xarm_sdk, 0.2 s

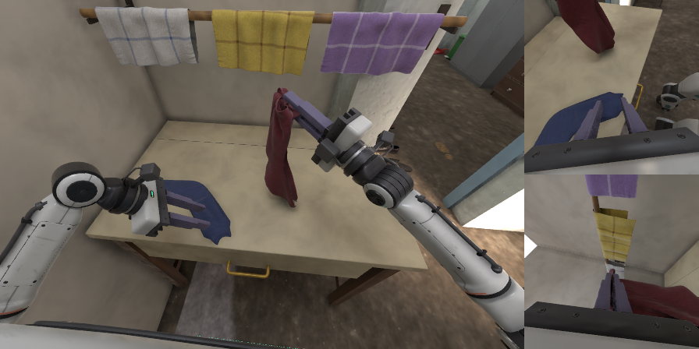R 557 -12 1122, 66 71 25, 19 17 -97, 6. L 389 192 878, 28 -50 -82, -87 -49 0, 44. Base. Head 6 49. Camera 148 8 1339, 66 7 -75, 10 -100 0
right.set_servo_cartesian([557.0, -11.5, 1122.0, -75.4, -1.4, -43.1])
right.set_gripper_position(38)
left.set_servo_cartesian([388.8, 191.8, 878.0, 180.0, -35.0, -60.4])
left.set_gripper_position(290)
base.move(0.0, 0.0, 0.0)
head.move(5.7, 48.7)

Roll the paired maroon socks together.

right.set_servo_cartesian([553.9, -8.9, 1122.8, -74.7, 7.5, -40.1])
right.set_gripper_position(28)
base.move(0.1, 0.0, 0.0)
